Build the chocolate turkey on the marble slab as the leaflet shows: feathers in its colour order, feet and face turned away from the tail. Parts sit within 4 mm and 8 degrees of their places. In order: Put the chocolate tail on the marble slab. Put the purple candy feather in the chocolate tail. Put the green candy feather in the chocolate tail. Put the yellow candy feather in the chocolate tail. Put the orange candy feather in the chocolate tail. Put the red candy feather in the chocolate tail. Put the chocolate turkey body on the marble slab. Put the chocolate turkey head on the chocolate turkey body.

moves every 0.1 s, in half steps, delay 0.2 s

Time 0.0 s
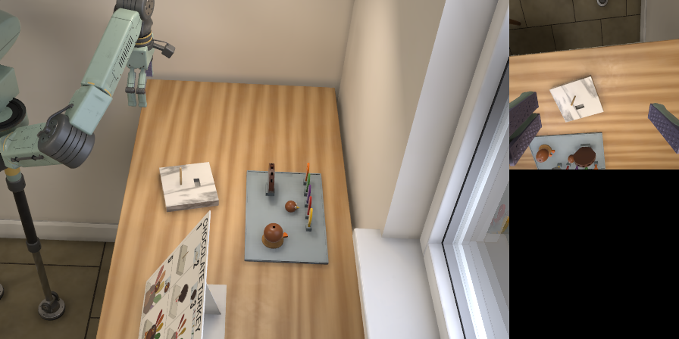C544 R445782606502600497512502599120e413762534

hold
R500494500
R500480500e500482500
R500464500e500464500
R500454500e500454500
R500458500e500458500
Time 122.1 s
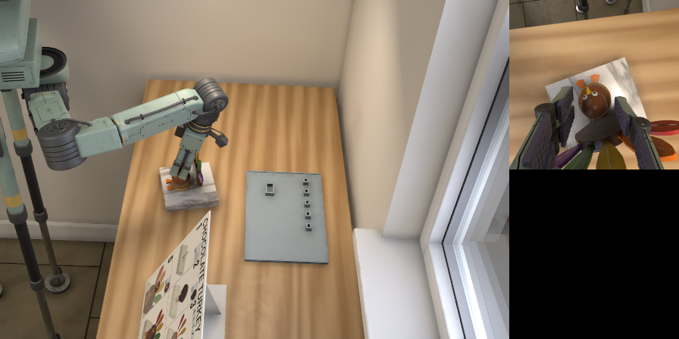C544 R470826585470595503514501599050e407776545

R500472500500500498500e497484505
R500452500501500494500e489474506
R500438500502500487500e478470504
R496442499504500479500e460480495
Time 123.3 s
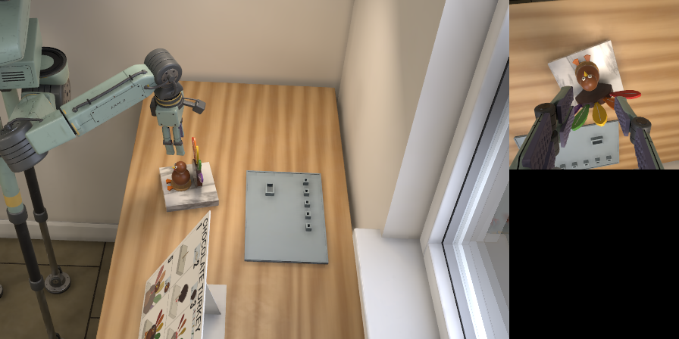C544 R467804585513598512511487598050e384774541

R496484501505500483500
R498494500
hold
hold
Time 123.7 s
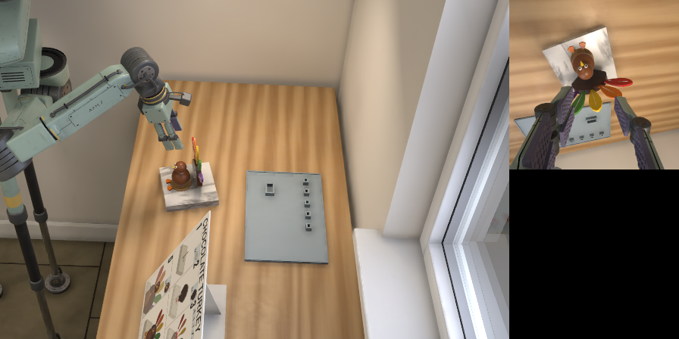C544 R466799585529594515509481598050e375779539

hold
hold
hold
hold
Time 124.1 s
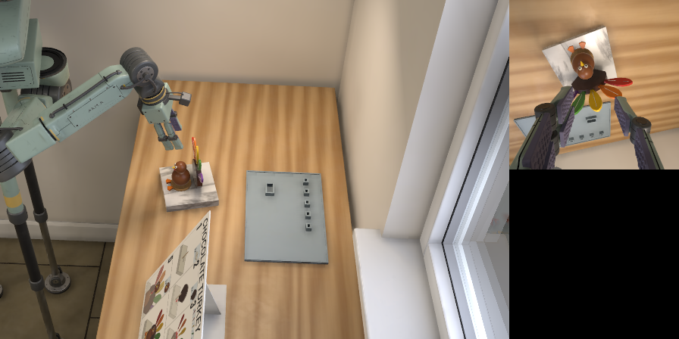C544 R466799584529595515509481598050e375780539

hold
hold
hold
hold
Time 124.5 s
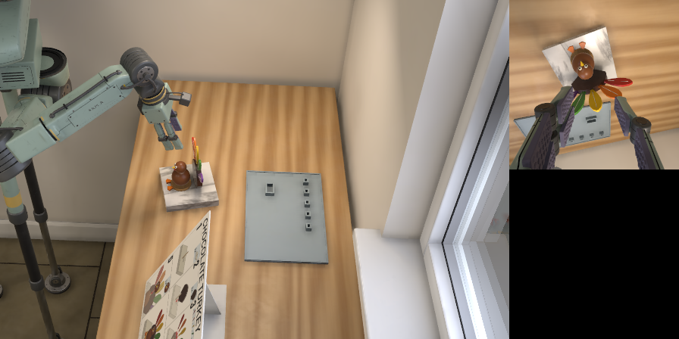C544 R466799584529595515509481598050e375780539

done
